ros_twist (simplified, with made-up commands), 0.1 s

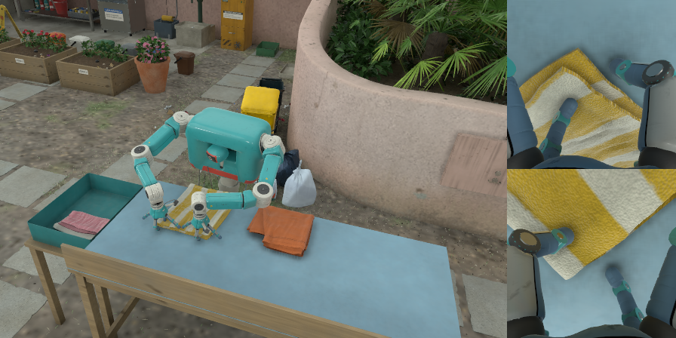R 546 -95 815, -12 0 -99, 99 10 -12, 48, tips 0 -31 123, 97 0 108, 0 30 123, -96 0 108. L 518 113 816, -11 -3 -99, 99 10 -11, 48, tips 0 31 123, 96 0 109, 0 -31 123, -96 0 108. Base. Camera 1720 845 2095, -78 -31 -54, -40 91 5

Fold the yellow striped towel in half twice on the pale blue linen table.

right_twist: {linear: {x: 0.000, y: 0.000, z: 0.000}, angular: {x: 0.00, y: 0.00, z: 0.00}}
right_gripper: {position: 0.048}
right_thumb: {thumb_x: 0.000, thumb_y: 0.000, thumb_z: 0.000}
right_index: {index_x: 0.000, index_y: 0.000, index_z: 0.000}
right_middle: {middle_x: 0.000, middle_y: 0.000, middle_z: 0.000}
right_ring: {ring_x: 0.000, ring_y: 0.000, ring_z: 0.000}
left_twist: {linear: {x: 0.000, y: 0.000, z: 0.000}, angular: {x: 0.00, y: 0.00, z: 0.00}}
left_gripper: {position: 0.048}
left_thumb: {thumb_x: 0.000, thumb_y: 0.000, thumb_z: 0.000}
left_index: {index_x: 0.000, index_y: 0.000, index_z: 0.000}
left_middle: {middle_x: 0.000, middle_y: 0.000, middle_z: 0.000}
left_ring: {ring_x: 0.000, ring_y: 0.000, ring_z: 0.000}
cmd_vel: {linear: {x: 0.000, y: 0.000}, angular: {z: 0.00}}
